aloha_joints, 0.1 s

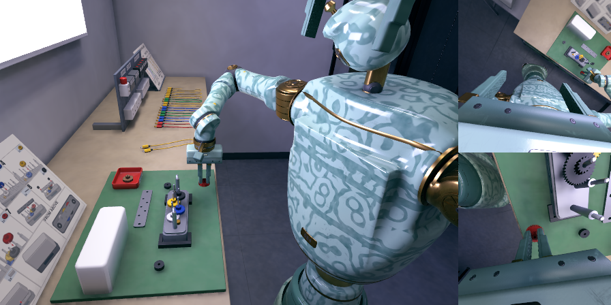R joints 88 89 -99 138 -132 93 133, 299 -355 88, 1 0 -100, 94 -35 1, 13. L joints 170 23 -101 82 -90 144 -172, 298 107 595, 17 0 -98, 0 -100 0, 110. Torso joints 331. Base. Camera 594 389 631, -40 -78 -48, -90 44 4
[2.967, 0.395, -1.770, 1.432, -1.579, 2.515, -3.008, 1.00, 1.543, 1.557, -1.727, 2.417, -2.307, 1.631, 2.324, 0.12, 0.331, 0.000, 0.000, 0.000]

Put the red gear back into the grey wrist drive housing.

[2.967, 0.395, -1.770, 1.432, -1.579, 2.515, -3.008, 1.00, 1.621, 1.495, -1.629, 2.376, -2.236, 1.784, 2.256, 0.07, 0.331, 0.000, 0.000, 0.000]
